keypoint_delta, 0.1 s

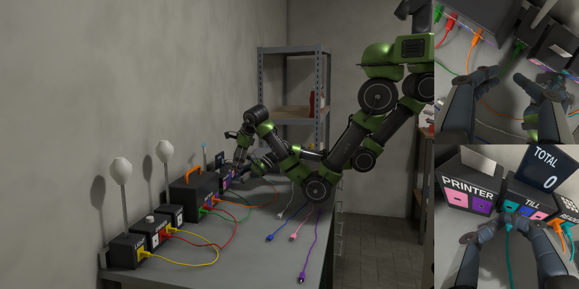R 73 477 1580, -78 45 44, 22 -45 86, 0, tips 0 -9 145, 12 -4 142, -12 15 147. L 57 384 1425, -35 94 -2, -7 0 100, 21, tips 0 20 145, 12 -19 147, -12 -19 147. Base. Camera 526, -1 20 98, 100 4 0

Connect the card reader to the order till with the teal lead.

R491504505499498501499498501t500513495i500499500m500477490 L500500500499500505500500496t500500500i500500500m500501500
